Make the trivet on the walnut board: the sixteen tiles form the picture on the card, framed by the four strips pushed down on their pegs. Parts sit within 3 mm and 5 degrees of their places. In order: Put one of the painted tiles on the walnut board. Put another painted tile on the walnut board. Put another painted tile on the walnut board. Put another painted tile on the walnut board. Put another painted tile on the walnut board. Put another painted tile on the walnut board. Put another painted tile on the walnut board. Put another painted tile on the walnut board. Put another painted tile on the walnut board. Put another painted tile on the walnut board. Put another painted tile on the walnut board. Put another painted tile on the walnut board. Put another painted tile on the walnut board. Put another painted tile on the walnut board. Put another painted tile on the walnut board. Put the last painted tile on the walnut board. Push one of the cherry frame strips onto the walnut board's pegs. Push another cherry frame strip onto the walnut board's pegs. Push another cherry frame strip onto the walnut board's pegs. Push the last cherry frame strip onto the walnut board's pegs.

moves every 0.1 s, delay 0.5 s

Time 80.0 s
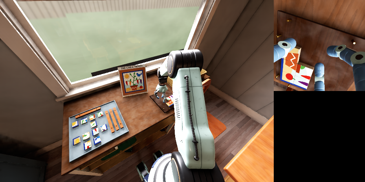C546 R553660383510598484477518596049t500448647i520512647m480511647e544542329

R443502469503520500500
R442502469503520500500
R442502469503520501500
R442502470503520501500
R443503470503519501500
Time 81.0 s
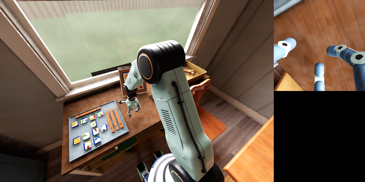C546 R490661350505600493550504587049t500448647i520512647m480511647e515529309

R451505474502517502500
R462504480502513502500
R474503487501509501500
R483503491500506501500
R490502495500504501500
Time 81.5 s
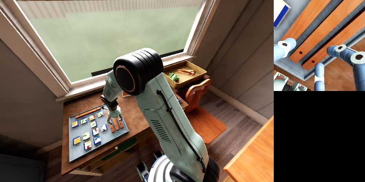C546 R458663333502600498578499563049t500448647i520512647m480511647e501532302

R495501497
hold
hold
hold
R500506500
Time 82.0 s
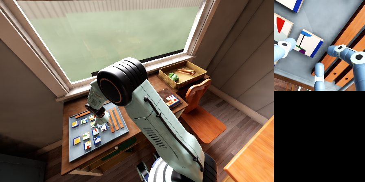C546 R442665325501600500589499546049t500448647i520512647m480511647e491536297

R500511499
R500512499
R500510500
R500507500
R500504500
R500502500
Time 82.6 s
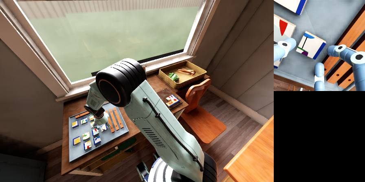C546 R441666324500600500589500546049t500448647i520512647m480511647e490537297

hold
hold
Rt500507499i498499500m502499500
hold
Rt500506500
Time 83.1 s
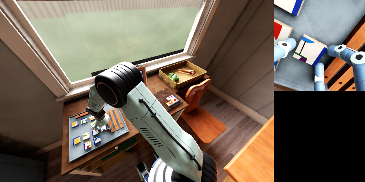C546 R441671324500600500589500546049t500448647i520512647m480511647e488540298

Rt500504500
Rm501498500
hold
Ri499499500m501497500
hold
Rm500496500
hold
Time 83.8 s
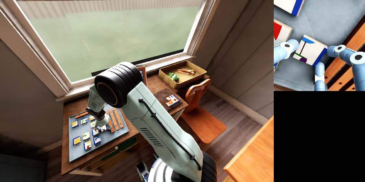C546 R441671324500600500589500546044t500453646i519511647m482511647e488540298

hold
R500495500
R500489500
R500485500m501497499
R500484500m502497499
R500490500
hold
Ri499499500
hold
R501499500
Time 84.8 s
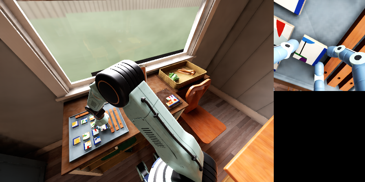C546 R441667324500600500589500546044t500453646i518512647m481510648e489537297

R505499503
R511498507
R521497513
R531497519
R543497525500499500500
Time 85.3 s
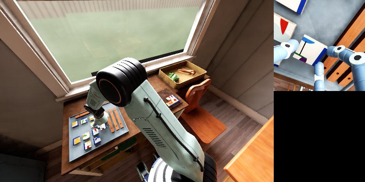C546 R441665324500600500589500546044t500453646i518512647m481510648e490536296

R552496530
R556496533
R556497533
R557497534500499499500
R556497533
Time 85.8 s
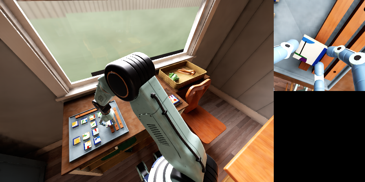C546 R452663331500600500589500546044t500453646i518512647m481510648e496533299

R555498532500499499500
R555498533
R556499533501499499500
R556499533
R556499534500499499500
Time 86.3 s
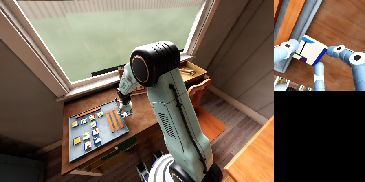C546 R487661350500600500588500547044t500453646i518512647m481510648e514528307

R556500534500499499500
R557500534
R557500533
R555500533501499499500
R556501534
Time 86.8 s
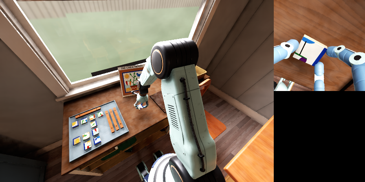C546 R515661367500600500587500549044t500453646i518512647m481510648e525529313

R556502533500499499500
R557502534
R557502534
R554502532501499499500
R546502527
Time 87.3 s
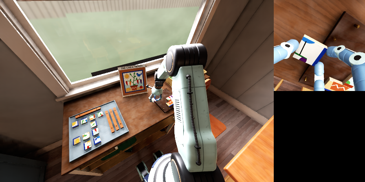C546 R546661385500600500587500550044t500453646i518512647m481510648e540535323

R536502522
R526502516
R517502510
R510501506
R505500503
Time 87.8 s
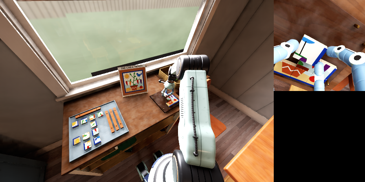C546 R579662403501600499586500551044t500453646i518512647m481510648e558551334

R502501501
hold
R500500500
hold
R500500500500499500500
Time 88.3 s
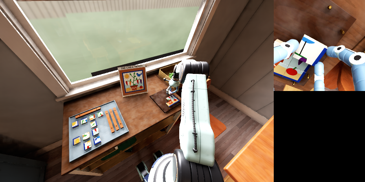C546 R588663409501600500586499551044t500453646i518512647m481510648e563557336

R500505500
R500509500
R500511500501500500500
R500510500
R500508499
R501504499
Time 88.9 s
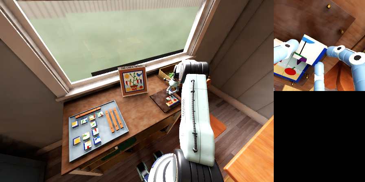C546 R588664409501600500585499552044t500453646i518512647m481510648e563558337

R501502498
hold
R500501500
hold
R500500500
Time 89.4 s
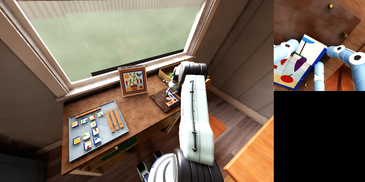C546 R588668408501600501585498552044t500453646i518512647m481510648e563560337

hold
Rt500494500i502500500m499502500
Rt500493500i503499499
Rt500493500i503499500
Ri501500500m498501500
Rt500499500
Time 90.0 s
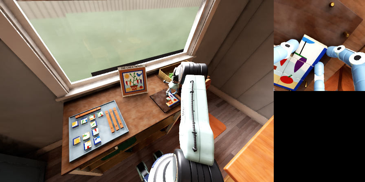C546 R588669408501600501585498552044t500453646i518512647m481510648e564560337

Rt500502500m499500499
Ri499500499m500500499
Rm501499499
hold
hold
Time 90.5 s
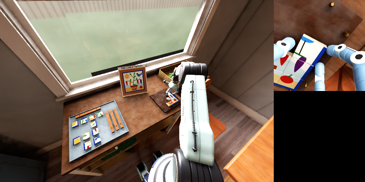C546 R588669408501600501585498552052t500445646i521511647m480512648e564560337

R500488500
R500477500
R496482497
R490493492
R480498486
R470498479
R458497471
R449498465499501500500
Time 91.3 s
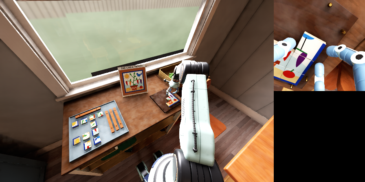C546 R588664408501600501585498552049t500447646i520511646m480511647e563557336

R445498462
R446499462500501501500
R447499462
R445499461499501501500
R446499462
